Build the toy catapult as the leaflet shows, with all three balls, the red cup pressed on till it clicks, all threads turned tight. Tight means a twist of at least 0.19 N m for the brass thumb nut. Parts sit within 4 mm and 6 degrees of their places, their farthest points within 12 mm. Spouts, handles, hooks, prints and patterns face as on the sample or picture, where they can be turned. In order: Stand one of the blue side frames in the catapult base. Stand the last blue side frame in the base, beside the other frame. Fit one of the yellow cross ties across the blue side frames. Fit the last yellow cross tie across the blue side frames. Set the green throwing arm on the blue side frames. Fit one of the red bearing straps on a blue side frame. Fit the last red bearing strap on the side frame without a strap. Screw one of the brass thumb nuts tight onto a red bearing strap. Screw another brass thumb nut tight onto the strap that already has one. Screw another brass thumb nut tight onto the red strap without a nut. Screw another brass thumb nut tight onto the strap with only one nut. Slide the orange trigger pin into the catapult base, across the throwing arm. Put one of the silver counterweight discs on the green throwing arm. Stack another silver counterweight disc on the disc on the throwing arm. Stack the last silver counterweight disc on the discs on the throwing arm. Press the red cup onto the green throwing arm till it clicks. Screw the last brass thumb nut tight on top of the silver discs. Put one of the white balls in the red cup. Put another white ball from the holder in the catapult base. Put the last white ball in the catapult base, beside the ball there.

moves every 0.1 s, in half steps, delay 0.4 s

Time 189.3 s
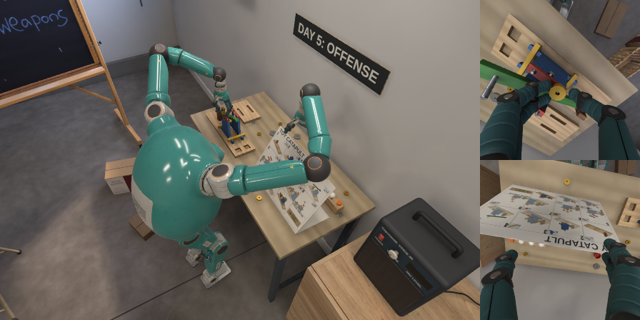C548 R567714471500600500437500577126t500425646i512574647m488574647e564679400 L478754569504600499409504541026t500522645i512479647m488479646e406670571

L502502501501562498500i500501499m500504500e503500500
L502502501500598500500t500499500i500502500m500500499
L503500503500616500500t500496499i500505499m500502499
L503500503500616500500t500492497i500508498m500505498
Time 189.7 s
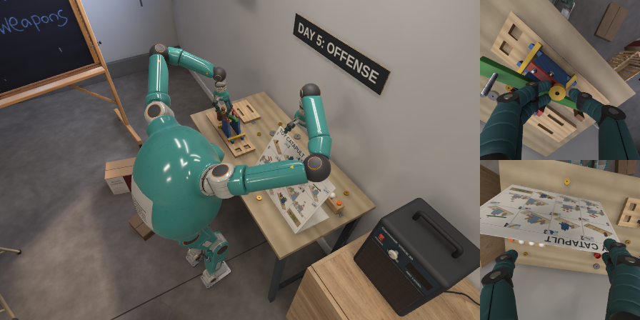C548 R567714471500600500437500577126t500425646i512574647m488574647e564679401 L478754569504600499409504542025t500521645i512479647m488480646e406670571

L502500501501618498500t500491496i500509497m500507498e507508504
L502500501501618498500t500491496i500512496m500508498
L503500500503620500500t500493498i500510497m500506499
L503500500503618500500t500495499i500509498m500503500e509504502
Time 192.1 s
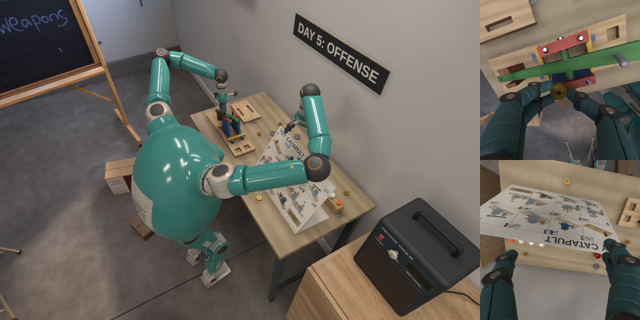C548 R567714471500600500437500577126t500425646i512574647m488574647e564679401 L479755568501600503506503400017t500517645i512482647m488485646e407677575

L499500502503588500500e494502500
L500500500502588501500
L500500500500588500500
L499500502500582500500
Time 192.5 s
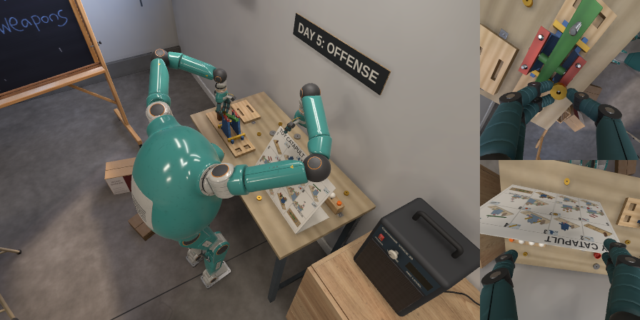C548 R567714471500600500437500577126t500425646i512574647m488574647e564679400 L479755568503600502444504417017t500517645i512482647m488485646e405679575

L499500502500552500500t500494498m500503499
L500500500500518500500
hold
hold
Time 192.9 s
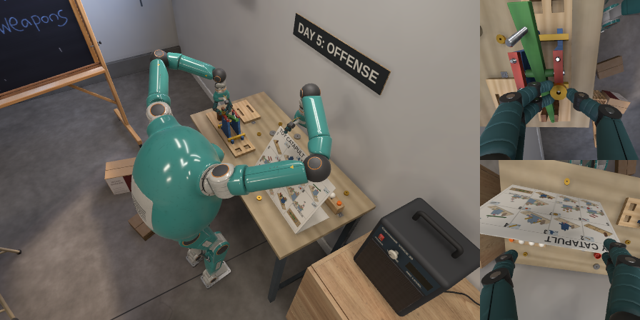C548 R567714471500600500437500577126t500425646i512574647m488574647e564679401 L478755568504600501405505468017t500517645i512482647m488484646e404680575

L500500500500496500500t500497499i500504499m500502500
L501500498500486500500t500501500i500501500m500500501e504494498
L501500498500450500500t500502500i500498500m500498500
L501500498500412500500t500502500i500497500m500497500
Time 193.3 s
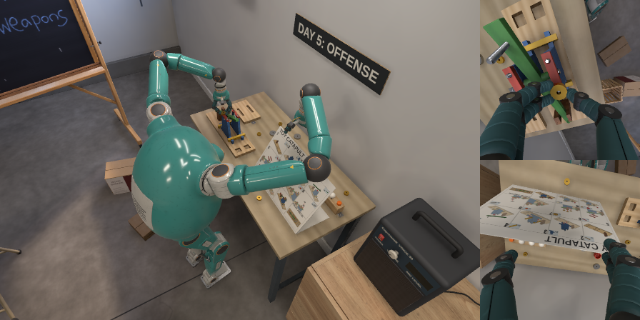C548 R567714471500600500437500577126t500425646i512574647m488574647e564679401 L478755569504600500401504491017t500517645i512482647m488485646e403680575

L501500498499394502500t500502500e508494499
L503498497497390500500t500501500
L503500497500388500500t500501500m500499500e507488498
L501500498500390500500m500499500
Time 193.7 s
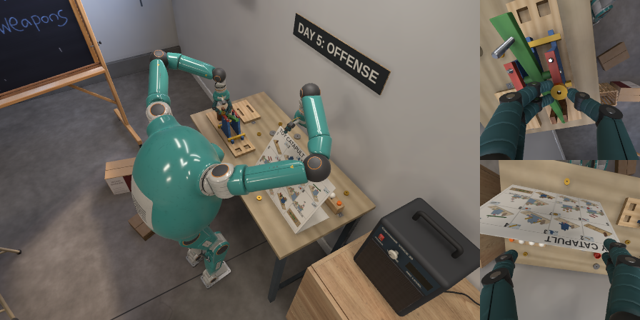C548 R567714471500600500437500577126t500425646i512574647m488574647e564679400 L478754569504600501404505474020t500519645i512481647m488484646e404679575

L503500500500390500500t500501500m500498500
L503500500499390502500
L502500501499390502500e508494499
L503500503500390500500
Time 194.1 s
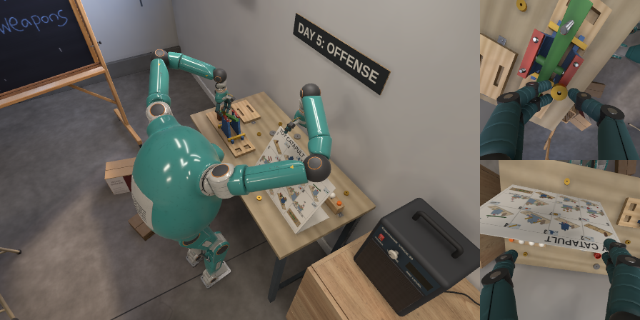C548 R567714471500600500437500577126t500425646i512574647m488574647e564679401 L479755568503600503452504412024t500521645i512479647m488481646e405678575

L504500501500390500500e507490498
L502500501498396499500
L502500501500434500500
hold
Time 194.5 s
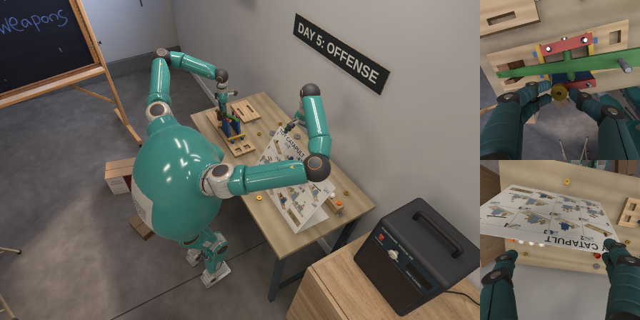C548 R567714471500600500437500577126t500425646i512574647m488574647e564679401 L479755568500600503532503405025t500522645i512479647m488480646e408677575

hold
hold
L501500498500508500500t500496500i500505499m500504500
L503500497500520500500
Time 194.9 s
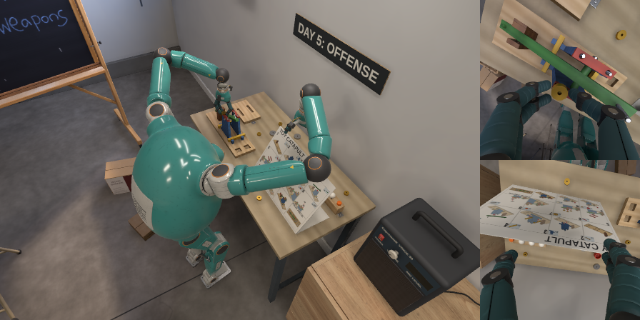C548 R567714471500600500437500577126t500425646i512574647m488574647e564679401 L480754568499600502584502447025t500522645i512479647m488480646e409676574

L503500497500546500500t500499500i500502499m500500501
L500500497500568500500t500497499i500504499m500502499e494500500
L498500499501578498500t500492497i500508498m500505498
L498500499501580498500t500489496i500510497m500508497
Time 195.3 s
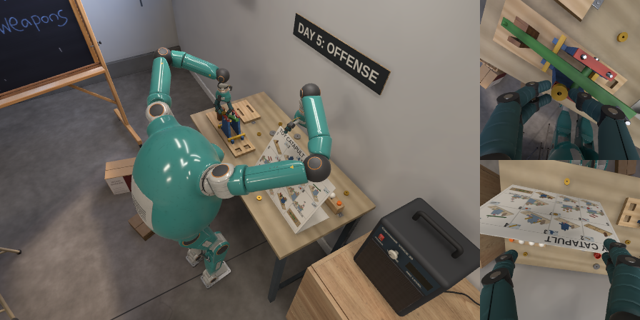C548 R567714471500600500437500577126t500425646i512574647m488574647e564679401 L480755568499600502584502446024t500521645i512480647m488480646e409676574

L498500499500582500500e494502500
L498500499500582500500t500492497
L498500499500580500500t500495498i500508498m500505499
L498500499500582500500
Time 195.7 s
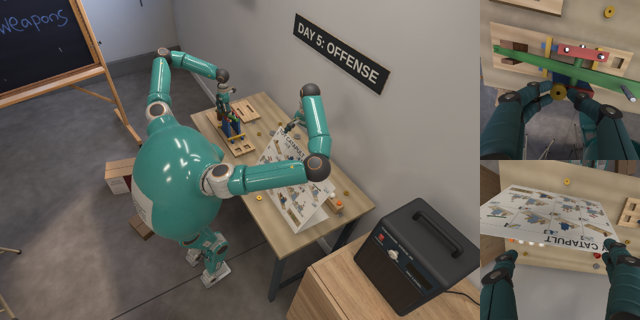C548 R567714471500600500437500577126t500425646i512574647m488574647e564679400 L480755568500600503553503415018t500518645i512482646m488483646e408677574

L498500499500580500500e492502501
L498500499500578500500t500493497i500509497m500506498
L498500499500558500500t500492497m500506498
L500500500500500500500t500491497i500511497m500507498
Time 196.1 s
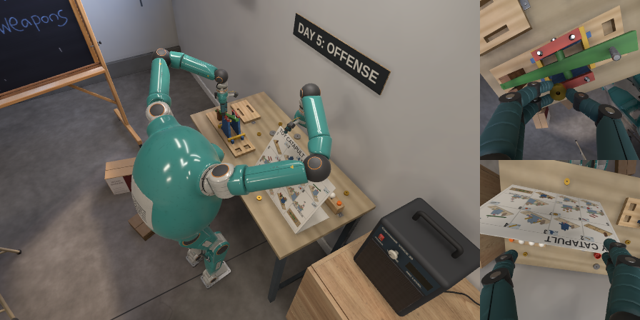C548 R567714471500600500437500577126t500425646i512574647m488574647e564679401 L479755568502600503495503400017t500517644i512482646m488483646e407678575

Li500511496
hold
hold
hold
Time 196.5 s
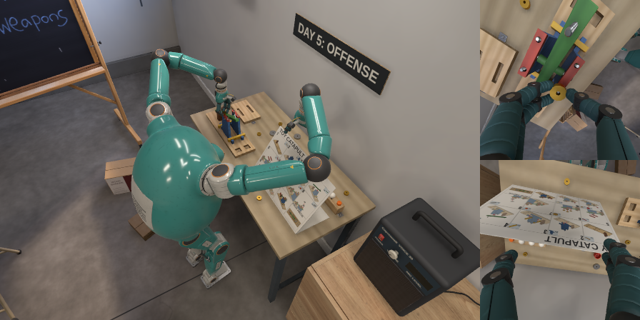C548 R567714471500600500437500577126t500425646i512574647m488574647e564679401 L479755568503600502445504417017t500517644i512482647m488484646e405679575

Li500509497m500506498
Lt500496499i500504499m500503499
L501500498500496500500t500501500i500499500m500499500
L501500498500482500500t500502500i500498500m500498500
L501500498500472500500t500503500i500498500m500497500
L501500498500480500500
Lt500501500
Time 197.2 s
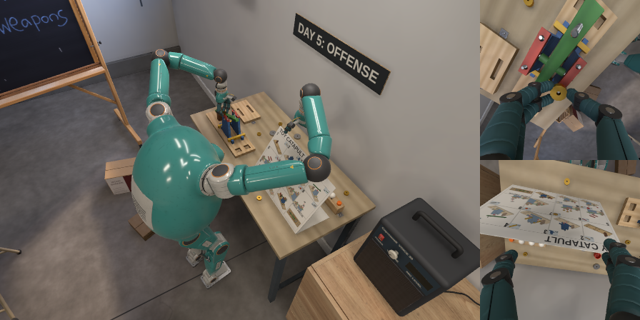C548 R567714471500600500437500577126t500425646i512574647m488574647e564679401 L479755568503600503453504412017t500517645i512483647m488484646e406679575

hold
Lm500501500
Lt500497501i500505500m500504500
Lt500496501
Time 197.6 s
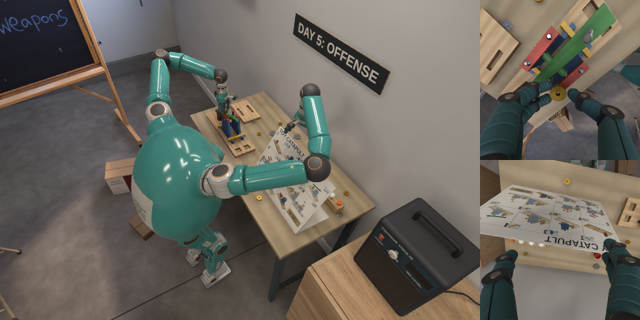C548 R567714471500600500437500577126t500425646i512574647m488574647e564679401 L479755568502600503466504406023t500520645i512480647m488480646e406679575

Lt500496500i500505500m500499500
Lt500494498i500505499m500505499
Lt500481491i500515494m500516494
Lt500475487i500520491m500522492
Lm500520492
Lt500476488i500520491m500520492
Lt500473486i500522490m500523490
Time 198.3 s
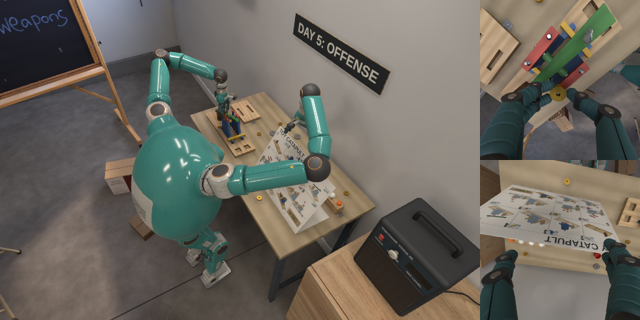C548 R567714471500600500437500577126t500425646i512574647m488574647e564679401 L479755568502600503466504406018t500517646i512484647m488481647e406679575

Lt500470483i500525488m500526488
Lt500467480i500527486m500528487
L500500500500512500500
L498500499500526500500
L498500499500530500500t500470483i500526488m500526488
L497500500500532500500t500475487i500521491m500522491
L499500502500532500500t500472485i500523489m500524489e496496499
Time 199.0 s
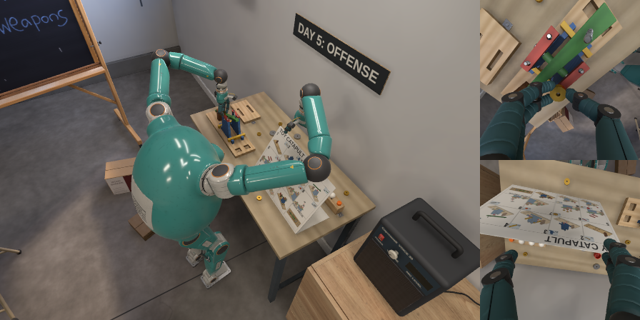C548 R567714471500600500437500577126t500425646i512574647m488574647e564679401 L479755568502600503465504406014t500516645i512485646m488483646e406679575

L500500500500530500500t500469482i500525487m500526487
L500500500500520500500t500468481i500526487m500528487
hold
hold
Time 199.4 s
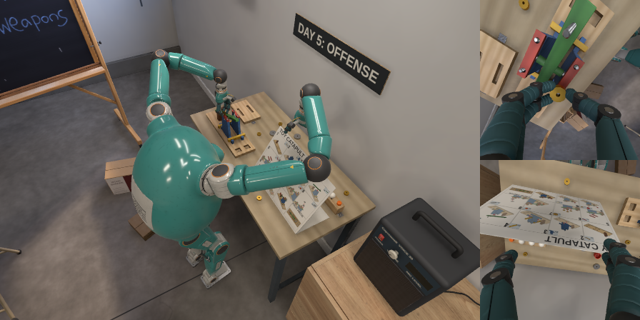C548 R567714471500600500437500577126t500425646i512574647m488574647e564679401 L479755568503600503445504417014t500515644i512486646m488483646e405679575

L498498499t500475487i500520491m500521491
Lt500491497i500507498m500508498
L500496500t500501500i500499500m500499500
L500494500t500502500i500498500m500498500
L498482499t500502499i500498499
L498470493500500500500m500499499
